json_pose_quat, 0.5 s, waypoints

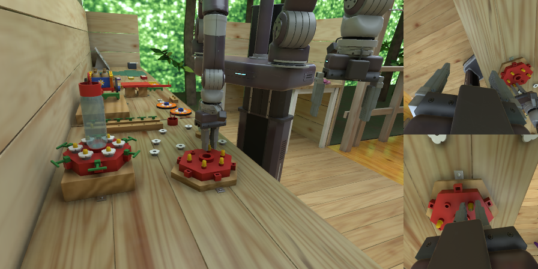R 277 64 70, 0 0 -100, -97 24 0, 22. L 236 424 266, 1 0 -100, 57 -82 0, 94. Base. Camera 819 589 405, -64 -67 -37, -73 68 4
{"right": {"position": [0.277, 0.064, 0.070], "rotation": [0.001, 0.617, -0.787, 0.002], "gripper": 0.022}, "left": {"position": [0.236, 0.424, 0.266], "rotation": [0.001, -0.954, -0.300, -0.005], "gripper": 0.094}, "base": [0.000, 0.000, 0.000]}

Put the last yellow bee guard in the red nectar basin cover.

{"right": {"position": [0.287, 0.041, 0.097], "gripper": 0.030}, "left": {"position": [0.236, 0.424, 0.267]}}
